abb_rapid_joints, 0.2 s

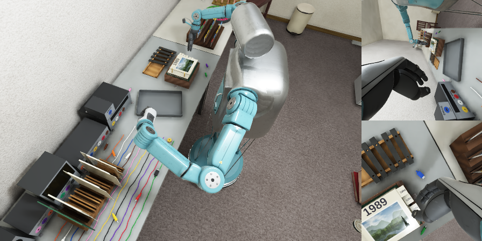R joints 56 85 -68 84 105 -72 77, 387 -479 130, -6 79 -61, 10 -60 -79, 28, tips 15 25 124, 24 68 125, 7 68 125. L joints 30 68 -11 107 121 -65 -98, 472 290 302, 61 -32 -73, 26 94 -21, 14, tips 15 -32 124, 24 -62 125, 7 -62 125. Torso joints 327. Base. Camera 218 798 1110, 8 -55 -83, -97 -22 5
T_ROB_R: MoveAbsJ [56.2,84.6,-67.9,84.0,104.7,-71.9,77.4], vmax, fine, tool0;
T_ROB_R: g_MoveTo 27.7;
T_ROB_R: Set_thumb [15.0,25.4,124.2];
T_ROB_R: Set_index [23.8,68.1,125.3];
T_ROB_R: Set_middle [6.8,67.9,125.1];
T_ROB_L: MoveAbsJ [30.0,68.0,-10.8,106.5,120.6,-65.1,-98.0], vmax, fine, tool0;
T_ROB_L: g_MoveTo 14.3;
T_ROB_L: Set_thumb [15.2,-32.5,124.1];
T_ROB_L: Set_index [24.0,-61.7,125.2];
T_ROB_L: Set_middle [6.5,-61.9,125.3];
Set_torso [326.9];
Set_base [0.0,0.0,0.0];

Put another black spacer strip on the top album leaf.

T_ROB_R: MoveAbsJ [56.1,84.1,-67.1,83.4,103.7,-70.6,68.0], vmax, fine, tool0;
T_ROB_R: g_MoveTo 28.0;
T_ROB_R: Set_thumb [15.2,25.1,124.3];
T_ROB_R: Set_index [23.8,67.7,125.3];
T_ROB_R: Set_middle [6.8,67.5,125.1];
T_ROB_L: g_MoveTo 14.4;
T_ROB_L: Set_thumb [15.3,-32.2,124.1];
T_ROB_L: Set_index [23.6,-61.9,124.9];
T_ROB_L: Set_middle [6.5,-62.0,125.4];
